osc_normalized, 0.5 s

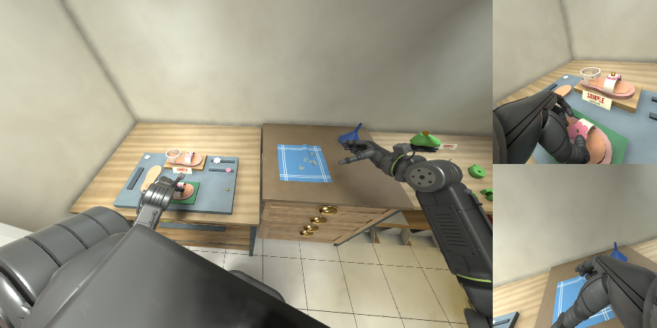R 579 -106 281, 3 84 -55, 100 -6 -5, 81, tips 13 -10 103, 18 89 104, 3 90 105, -11 90 102, -24 88 86. L 332 434 88, 46 -8 -89, -18 -98 -1, 21, tips 13 -16 91, 14 -63 91, 5 -36 62, -8 -34 55, -18 -33 49. Base. Camera 122 31 666, 57 26 -78, 41 -91 0

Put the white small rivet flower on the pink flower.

[0.000, 0.000, 0.000, 0.000, 0.000, 0.000, -1.00, 0.000, 0.000, 0.000, 0.000, 0.000, 0.000, 0.000, 0.000, 0.000, 0.000, 0.000, 0.000, 0.000, 0.000, 0.000, 0.002, 0.018, 0.082, 0.000, 0.002, 0.014, 0.57, 0.000, -0.021, -0.006, 0.000, 0.013, 0.000, 0.000, 0.000, 0.000, 0.000, 0.000, 0.000, 0.000, 0.001, 0.007, 0.000, 0.000, 0.000]
